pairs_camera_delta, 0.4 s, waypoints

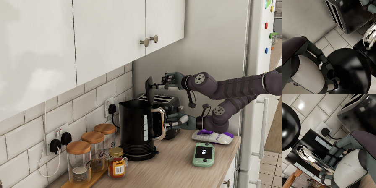R 103 132 1735, -91 20 -36, -40 -27 88, 18, tips 15 26 139, 20 59 140, 4 59 139, -13 59 136, -27 57 121. L 61 -34 1692, -97 4 22, -21 15 -97, 5, tips 17 -26 140, 15 -55 140, 7 -37 66, -9 -37 58, -23 -36 52. Camera 1696, 0 -96 -29

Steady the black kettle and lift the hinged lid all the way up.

R: position x=-1 y=+0 z=+0 rotation rx=-0.1 ry=+0.0 rz=+0.0 grip=+2 thumb thumb_x=+0 thumb_y=-2 thumb_z=+0 index index_x=+0 index_y=+2 index_z=+0 middle middle_x=+0 middle_y=+2 middle_z=+0 ring ring_x=+0 ring_y=+2 ring_z=+0 little little_x=+0 little_y=+2 little_z=+0 | L: position x=+5 y=-2 z=-1 rotation rx=-0.2 ry=-0.1 rz=+0.0 grip=+11 thumb thumb_x=+0 thumb_y=+12 thumb_z=+0 index index_x=+0 index_y=-13 index_z=+0 middle middle_x=+0 middle_y=+0 middle_z=+3 ring ring_x=+0 ring_y=+2 ring_z=+3 little little_x=+0 little_y=+1 little_z=+2
